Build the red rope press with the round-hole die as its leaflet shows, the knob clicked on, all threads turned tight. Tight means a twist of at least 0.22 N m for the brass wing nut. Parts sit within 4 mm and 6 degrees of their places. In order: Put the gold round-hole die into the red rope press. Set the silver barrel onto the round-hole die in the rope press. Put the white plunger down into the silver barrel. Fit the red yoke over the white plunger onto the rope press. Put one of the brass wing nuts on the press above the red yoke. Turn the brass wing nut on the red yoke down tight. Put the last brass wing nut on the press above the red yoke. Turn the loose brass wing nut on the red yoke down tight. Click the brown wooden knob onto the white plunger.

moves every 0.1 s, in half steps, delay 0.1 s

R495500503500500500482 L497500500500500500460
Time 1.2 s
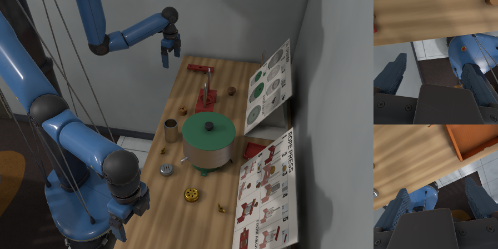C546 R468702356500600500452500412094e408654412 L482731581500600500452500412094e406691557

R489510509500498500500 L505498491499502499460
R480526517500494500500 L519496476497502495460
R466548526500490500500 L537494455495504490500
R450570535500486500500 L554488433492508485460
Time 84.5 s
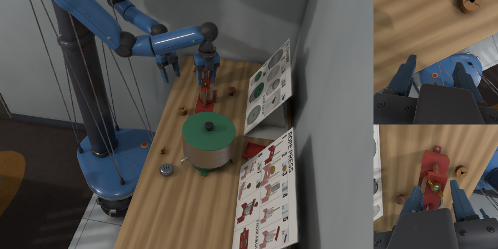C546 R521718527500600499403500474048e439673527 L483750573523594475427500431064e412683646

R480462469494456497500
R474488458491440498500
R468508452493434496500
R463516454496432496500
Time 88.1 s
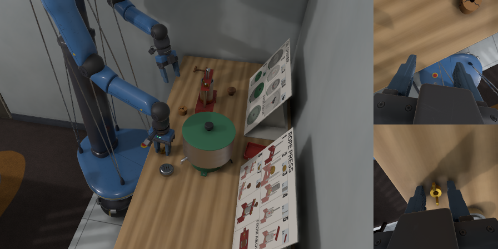C546 R476773476500600500593500463038e407687513 L483750573523594475427500431064e412683646

hold
hold
hold
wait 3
R499480501
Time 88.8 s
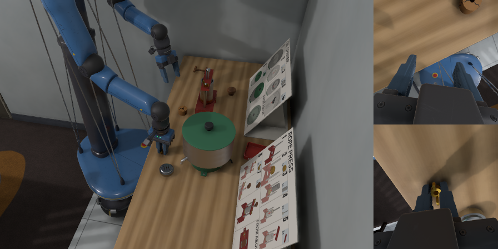C546 R476773476500600500593500463017e407687513 L483750573523594475427500431064e412683646

R499458504501502499500
R504438517503506500500
R512424535503510500500
R522420563503514500500
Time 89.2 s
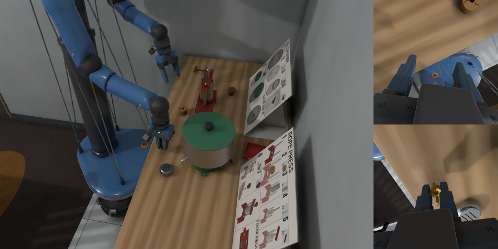C546 R476767477500600500593500462017e405688514 L483750573523594475427500431064e412683646

R530422583504520498500
R536428591505524497500
R538430596505524497500
R536432597507524498500
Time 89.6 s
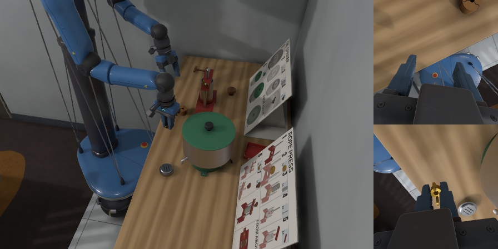C546 R483747493502600503586499449017e404689518 L482750573523594475427500431064e412683646

R536432597507524498500
R539432597507524495500
R539432597505524494500
R539432597507524495500
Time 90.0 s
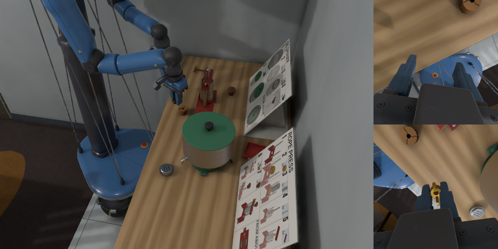C546 R491734511505600505576500436017e408688522 L483750573523594475427500431064e412683646

R541432595507524495500
R546436592503526497500
R554440589501528499500
R570450581499530504500
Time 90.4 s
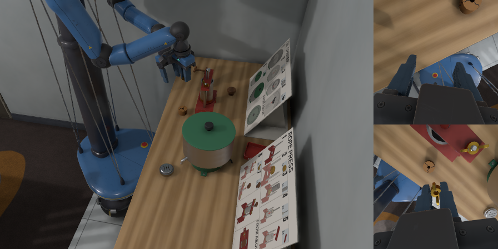C546 R501717535510599507561500421017e418685527 L482750573523594475427500431064e412683646

R580462572496530510500
R582482558495528512500
R575500545495524512500
R550516526495516509500
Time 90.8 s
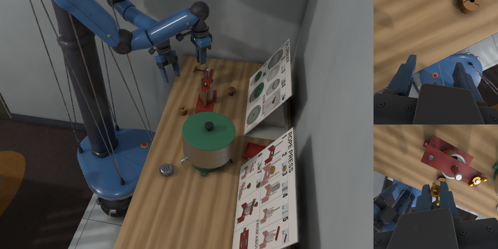C546 R519709551505600503542501409017e438673535 L483750573523594475427500431064e412683646

R522524509497508503500
R503520503500504500500
hold
R496500499
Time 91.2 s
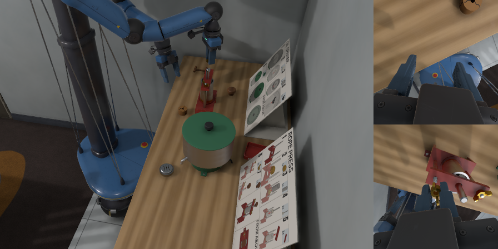C546 R526713554500600500533500406017e446665539 L483750573523594475427500431064e412683646

hold
hold
hold
hold
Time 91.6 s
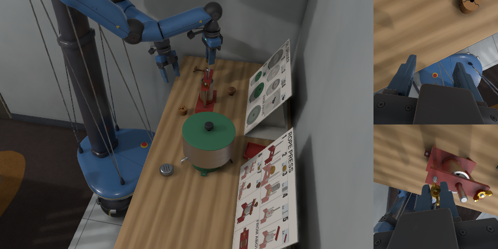C546 R526713554500600500533500406017e446665538 L482750573523594475427500431064e411683646

R497500500 L497500500
hold
hold
hold
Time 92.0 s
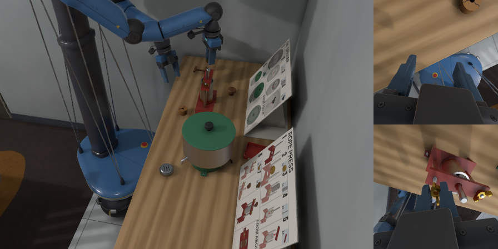C546 R526713554500600500534500406017e447665538 L483750573523594475427500431064e411683646

R496512502
R495524503
R493524505
R495520503
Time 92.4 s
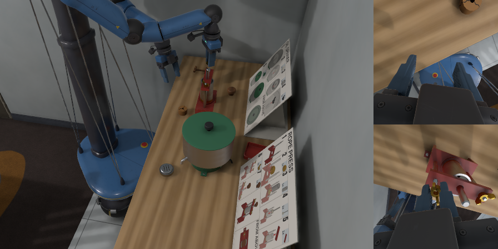C546 R526715554500600500534500406017e446666538 L483750573523594475427500431064e412683646

R496518502
R496518502
R496516502
R497512500
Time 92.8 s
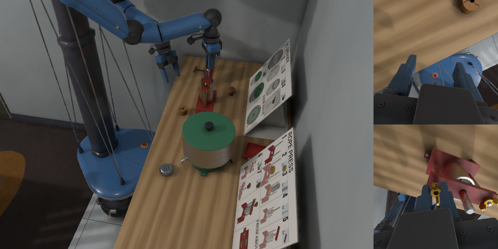C546 R526720555500600500534500406017e446666538 L483750573523594475427500431064e412683646

R497506500
hold
R496500502
hold
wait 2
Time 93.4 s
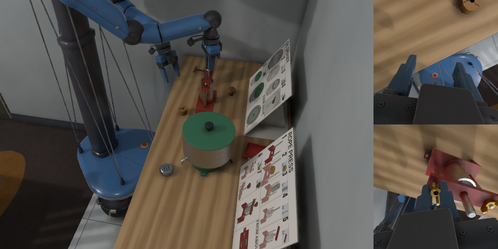C546 R526721555500600500534500406017e445666538 L483750573523594475427500431064e411683646

hold
hold
R494498500
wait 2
R497508500
R497512500500506500500
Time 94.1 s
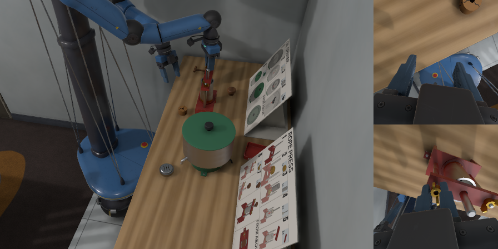C546 R526721555500600500534500406017e445667538 L483750573523594475427500431064e412683646

R497508500500538500500
R496502502500574500500
R496502502500588500500
R496502502500590500500
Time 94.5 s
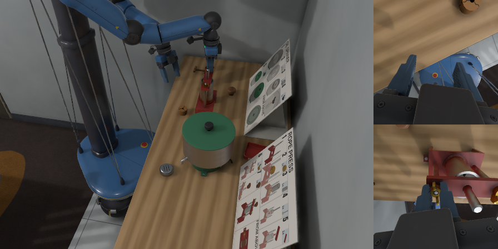C546 R526723555500600500496500400017e445666538 L482750573523594475427500431064e412683646

R494502500500592500500
R494502500500586500531
R494502500500552500500
R496502502500518500500
